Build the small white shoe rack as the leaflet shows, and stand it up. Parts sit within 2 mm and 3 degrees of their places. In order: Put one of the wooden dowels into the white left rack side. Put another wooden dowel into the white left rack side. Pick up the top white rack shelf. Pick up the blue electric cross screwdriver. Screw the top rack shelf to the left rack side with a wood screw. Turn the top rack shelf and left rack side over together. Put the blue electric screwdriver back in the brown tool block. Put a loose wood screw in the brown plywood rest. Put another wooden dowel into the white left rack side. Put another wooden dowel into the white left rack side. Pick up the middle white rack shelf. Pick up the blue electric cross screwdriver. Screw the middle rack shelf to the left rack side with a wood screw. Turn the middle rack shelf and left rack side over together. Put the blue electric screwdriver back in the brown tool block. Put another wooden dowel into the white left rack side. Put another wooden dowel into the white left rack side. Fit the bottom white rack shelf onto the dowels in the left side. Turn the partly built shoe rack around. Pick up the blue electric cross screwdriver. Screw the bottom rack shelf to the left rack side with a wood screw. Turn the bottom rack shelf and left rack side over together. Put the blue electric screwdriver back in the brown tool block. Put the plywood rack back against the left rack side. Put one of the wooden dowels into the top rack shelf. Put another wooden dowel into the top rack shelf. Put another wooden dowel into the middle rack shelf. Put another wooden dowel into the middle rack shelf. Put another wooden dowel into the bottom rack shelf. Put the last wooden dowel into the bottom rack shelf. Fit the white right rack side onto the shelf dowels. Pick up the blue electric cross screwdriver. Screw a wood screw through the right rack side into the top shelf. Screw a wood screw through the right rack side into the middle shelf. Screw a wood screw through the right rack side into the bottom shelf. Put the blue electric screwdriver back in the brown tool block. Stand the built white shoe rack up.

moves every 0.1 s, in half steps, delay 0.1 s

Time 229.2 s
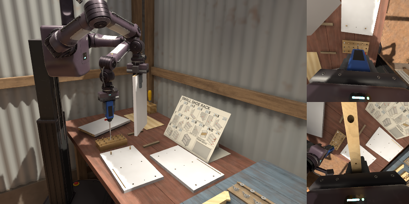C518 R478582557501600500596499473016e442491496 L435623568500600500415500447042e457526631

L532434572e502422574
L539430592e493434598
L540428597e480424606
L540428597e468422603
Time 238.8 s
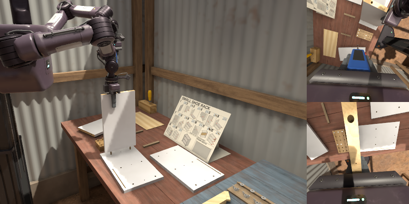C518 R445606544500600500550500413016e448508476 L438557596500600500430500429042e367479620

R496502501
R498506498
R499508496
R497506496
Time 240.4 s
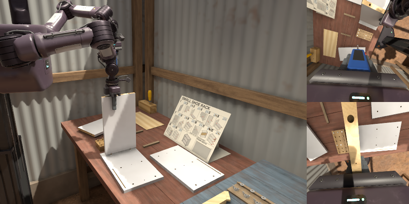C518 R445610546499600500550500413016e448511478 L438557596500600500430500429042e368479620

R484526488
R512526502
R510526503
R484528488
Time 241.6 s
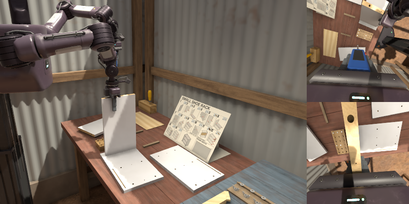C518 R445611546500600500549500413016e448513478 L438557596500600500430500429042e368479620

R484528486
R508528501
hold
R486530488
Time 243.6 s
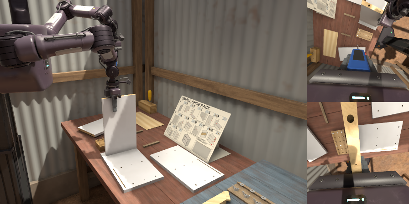C518 R445612546500600500549500413016e448515477 L438557596500600500430500429042e367479620

R496496482504498499500
R503482475508498501500
R510466470513500504500
R518450467517502506500
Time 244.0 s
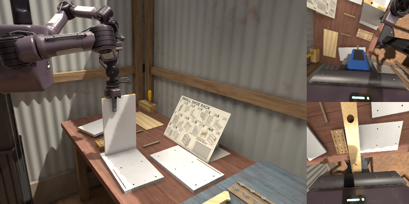C518 R446610542498600503550504413016e450514470 L438557597500600500430500429042e367479620

R524442468519504507500
R533436473523510509500e505482417
R540432480526514511500e501488417
R540436484525516509500e497496422
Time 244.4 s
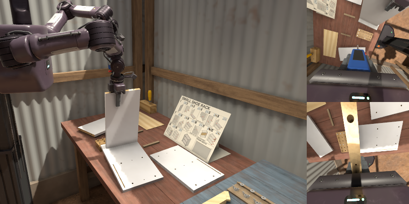C518 R453599536492598515545518413016e452511456 L438557596500600500430500429042e367479620

R537442489525518509500e494500430
R532448485525518507500e492506430
R530450484527518506500e489510435
R527454476527518504500e484512429
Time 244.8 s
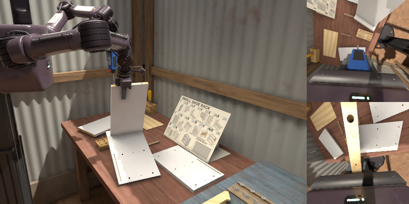C518 R462587533488593535529537412016e450511437 L438557596500600500430500429042e367479620

R522458469527518504500
R518460457529516504500
R515462445531514504500
R512466430533510504500
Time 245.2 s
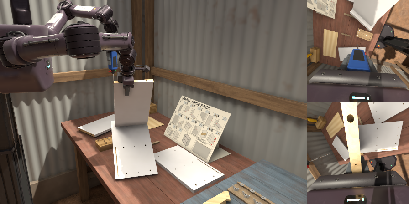C518 R467580524489585552517553417016e444515418 L438557596500600500430500429042e367479620

R513472417533506504500
R512478412531502504500
R512484410531502502500e431520423
R512490412531502502500e430516435 Le510498497
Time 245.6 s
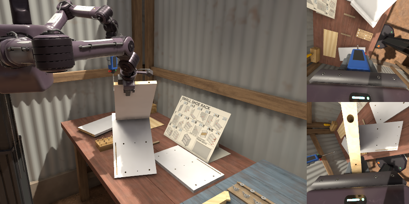C518 R469576508488574566513568427016e434519402 L438557596500600500430500429042e367479620

R514496411531502502500
R512500410529502502500
R512504412529502502500
R512510412531500502500
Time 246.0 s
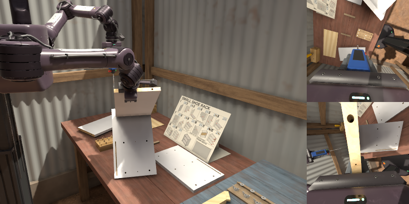C518 R473576486486558581510582443016e416523388 L438557596500600500430500429042e367479620

R510516412529500502500
R510520414529502502500
R509524416529502502500
R509530420529500502500
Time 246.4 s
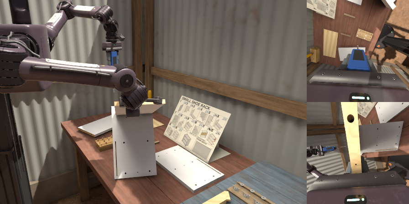C518 R476580468485543589508590458016e411525385 L438557596500600500430500429042e367479620

R509534422529500502500
R510538424527500502500
R510540424524500501500e533518520
R508542426524500501500e536530523
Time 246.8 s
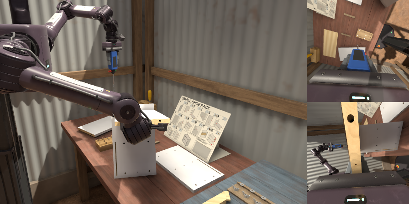C518 R479587450484523596504597478016e414528387 L438557596500600500430500429042e367479620

R509544430522500501500e541546533
R508546440520500501500e544560542
R506544453518500500500
R502534467512500500500
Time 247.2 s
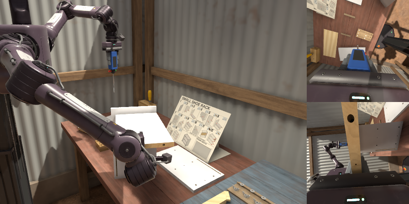C518 R482599432484503599501600497016e424540396 L438557596500600501430501429042e367479620

R500524482508500499500
R497512496
R497504505
hold
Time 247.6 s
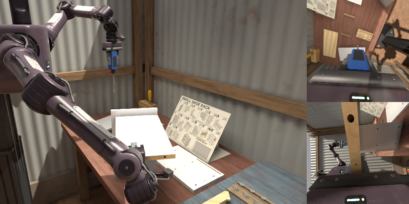C518 R483602429484499599500600501016e426546400 L438557596500600500430500429042e367479620

hold
L507512489487506496500
L517528477473510494500
L526542468460514491500
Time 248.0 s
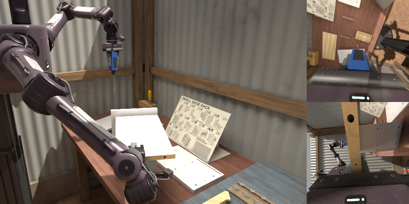C518 R483602429484499599500600501016e427546400 L440559593502600494428497431042e367481621

L533550459452520486500e506574542
L536556453445522483500e508596545
L538560450443522480500e509600537
L542560450440520476500e510588525
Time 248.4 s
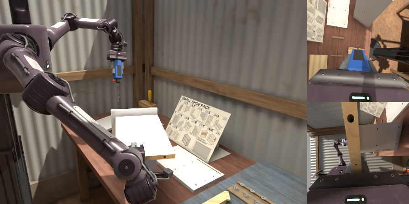C518 R483602429484499599500600501016e427546400 L448571584507590458418482446042e368496630

L542556450440520474500
L542554450442518472500
L540554452441516470500
L538552456443512469500
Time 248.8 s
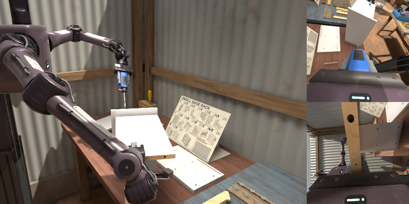C518 R483602429484499599500600501016e427546400 L459586571513556419406480471042e373517633

L535548461445510469500
L532542465451506470500
L526538470458504474500
L520530473465502479500
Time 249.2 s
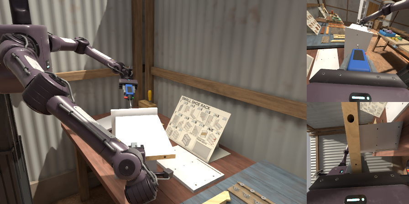C518 R483602429484499599500600501016e427546400 L466595564516525404402490481042e379532631

L515524478469502482500
L512518482476500485500
L508514485484500490500
L505504477491500495500
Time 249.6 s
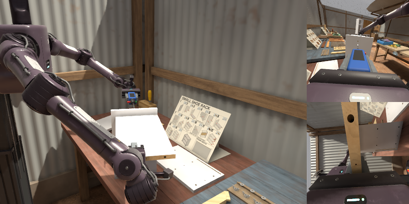C518 R483602429484499599500600501016e427546400 L470601559517502401401499483042e384551624

L504498471
L502496469
L500496474
L498496486
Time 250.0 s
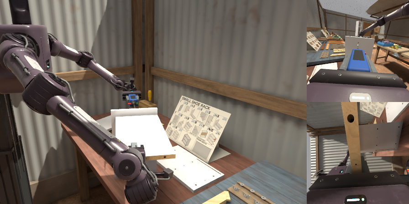C518 R483602429484499599500600501016e427546400 L471601553517500401401499483042e386552622

L498498498
hold
hold
hold
hold
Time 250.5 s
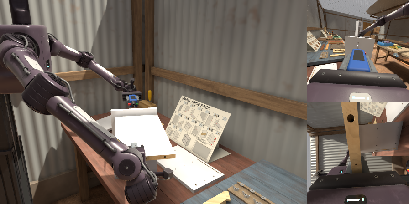C518 R483602429484499599500600501016e426546400 L472601552517500401401499483042e386553622

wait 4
L494496501
L492496501498500498500
L488494500
L486494500496500499500
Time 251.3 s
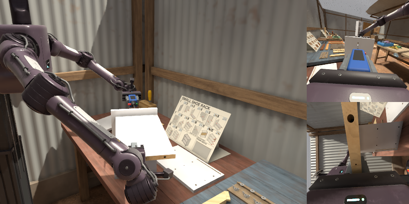C518 R483602429484499599500600501016e426546400 L471601552517500401401500483042e386553622

L488494498
L489496493498502498500
L493496491
L497496490
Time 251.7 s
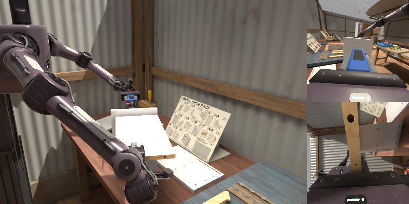C518 R483602429484499599500600501016e426546400 L469600550516498401401500484042e385553622

L499496490
L499496490
L497498494
hold
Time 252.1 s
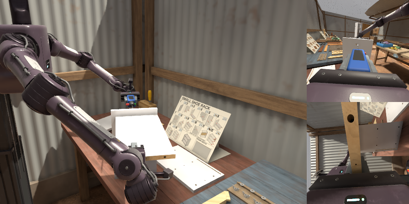C518 R483602429484499599500600501016e426546400 L469600548516498401401500484042e385553622

hold
hold
L497496496
L500496484
L501496476
